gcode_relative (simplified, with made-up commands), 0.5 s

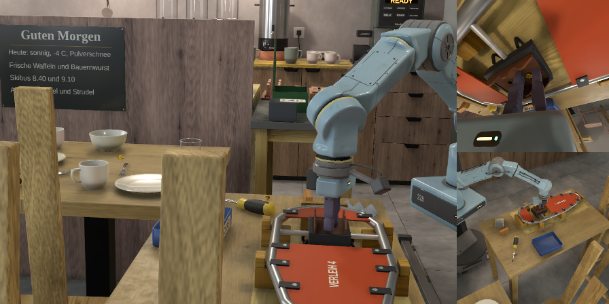R 618 376 75, 1 1 -100, 65 76 1, 15. Base. Camera 1077 1417 445, -25 -95 -21, -97 25 2

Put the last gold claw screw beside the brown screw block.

G91 G1 X3.6 Y-5.6 Z0.9 A0.3 B0.4 C-60.3 S14.6
